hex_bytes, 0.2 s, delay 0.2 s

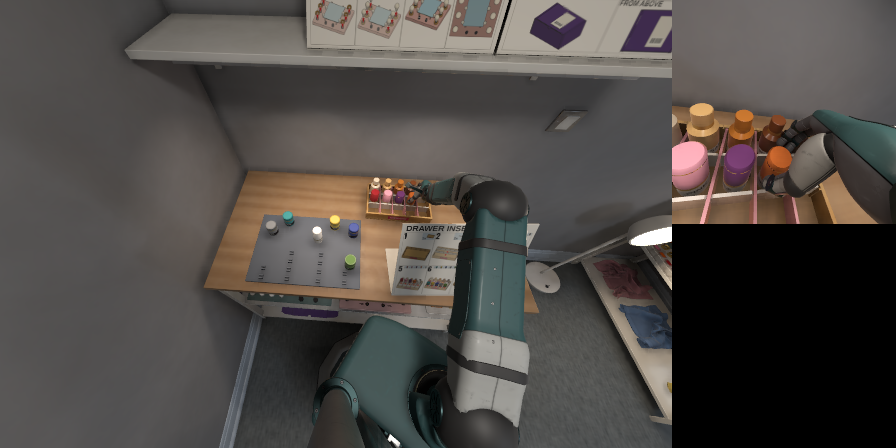R 339 770 623, -26 94 21, 60 -1 80, 46, tips 15 16 124, 24 77 126, 6 77 125. Base. Head 35 58. Camera 850, 0 85 53, 100 0 0

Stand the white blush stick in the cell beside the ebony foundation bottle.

91C6A073983782179C861800800800800800800800800800800800800800800
